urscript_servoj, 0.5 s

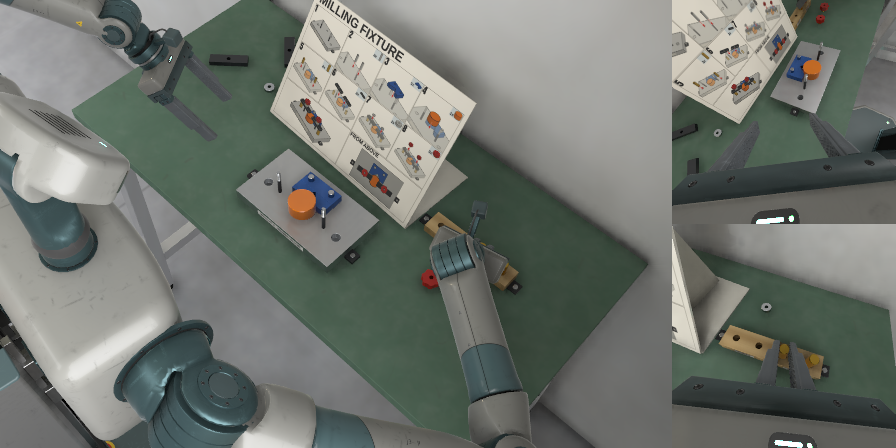R joints 55 41 -69 109 -145 66 48, 704 -161 893, 62 20 -76, 32 -95 0, 17. L joints -2 102 -18 135 -89 31 -12, 451 351 997, 38 -46 -80, -78 -63 -1, 93. Torso joints 747. Camera 3 -549 2124, 35 41 -84, 78 -63 2
servoj([0.9595, 0.7164, -1.2014, 1.9052, -2.5275, 1.1579, 0.8428]) # right
rq_move(221) # right
servoj([-0.0333, 1.7726, -0.3172, 2.3481, -1.5518, 0.5445, -0.2050]) # left
rq_move(69) # left
set_torso([0.747])

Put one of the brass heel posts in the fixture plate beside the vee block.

servoj([0.9588, 0.7161, -1.2011, 1.9050, -2.5276, 1.1557, 0.8433]) # right
rq_move(255) # right
servoj([0.1507, 1.9394, -0.6395, 2.3197, -1.3848, 0.3396, -0.3253]) # left
rq_move(62) # left
